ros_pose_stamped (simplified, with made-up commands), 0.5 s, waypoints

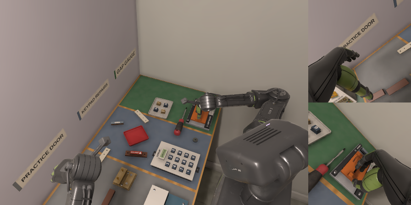R 285 -488 934, 0 -1 -100, 28 -96 1, 26, tips 15 26 125, 24 67 125, 6 68 125, -10 40 65, -21 39 59. L 526 129 1100, 0 0 -100, -100 0 0, 96, tips 15 12 123, 21 -106 124, 4 -106 125, -13 -107 122, -28 -104 102. Base. Camera 149 303 1803, 32 -62 -71, -89 -46 0
right_pose: {position: {x: 0.2851, y: -0.4881, z: 0.9335}, orientation: {x: 0.990, y: 0.144, z: -0.001, w: 0.003}}
right_gripper: {position: 0.0261}
right_thumb: {thumb_x: 0.0152, thumb_y: 0.0263, thumb_z: 0.1246}
right_index: {index_x: 0.0236, index_y: 0.0671, index_z: 0.1254}
right_middle: {middle_x: 0.0060, middle_y: 0.0676, middle_z: 0.1254}
right_ring: {ring_x: -0.0101, ring_y: 0.0402, ring_z: 0.0651}
right_little: {little_x: -0.0214, little_y: 0.0392, little_z: 0.0593}
left_pose: {position: {x: 0.5259, y: 0.1287, z: 1.1001}, orientation: {x: 0.707, y: -0.707, z: -0.001, w: 0.001}}
left_gripper: {position: 0.0960}
left_thumb: {thumb_x: 0.0151, thumb_y: 0.0120, thumb_z: 0.1231}
left_index: {index_x: 0.0211, index_y: -0.1056, index_z: 0.1242}
left_middle: {middle_x: 0.0040, middle_y: -0.1062, middle_z: 0.1253}
left_ring: {ring_x: -0.0125, ring_y: -0.1069, ring_z: 0.1215}
left_little: {little_x: -0.0281, little_y: -0.1044, little_z: 0.1022}
base: {forward: 0.0000, left: 0.0000, turn_left: 0.000}

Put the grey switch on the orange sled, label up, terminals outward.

right_gripper: {position: 0.0379}
right_thumb: {thumb_x: 0.0152, thumb_y: 0.0103, thumb_z: 0.1266}
right_index: {index_x: 0.0216, index_y: 0.0851, index_z: 0.1284}
right_middle: {middle_x: 0.0050, middle_y: 0.0516, middle_z: 0.1114}
right_ring: {ring_x: -0.0102, ring_y: 0.0404, ring_z: 0.0653}
right_little: {little_x: -0.0210, little_y: 0.0393, little_z: 0.0592}
left_pose: {position: {x: 0.5262, y: 0.1292, z: 1.1004}, orientation: {x: 0.707, y: -0.707, z: 0.000, w: 0.001}}
base: {forward: -0.0004, left: 0.0006, turn_left: 0.000}
